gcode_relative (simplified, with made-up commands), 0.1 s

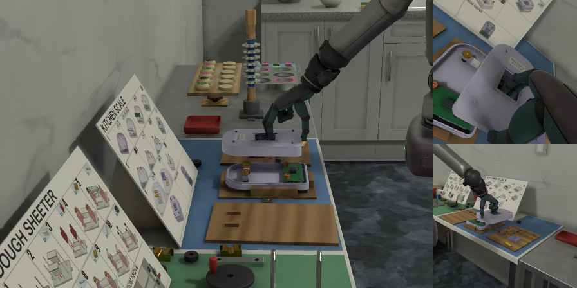R 445 70 103, -1 0 -100, 97 23 -1, 61, tips 15 7 124, 24 83 125, 6 83 125, -10 42 56, -22 42 50. Base. Camera 60 1636 641, 33 -89 -33, -94 -34 -2

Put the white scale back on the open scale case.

G91 G1 X-6.5 Y14.9 Z-2.6 A0.0 B0.1 C0.5 S46.0
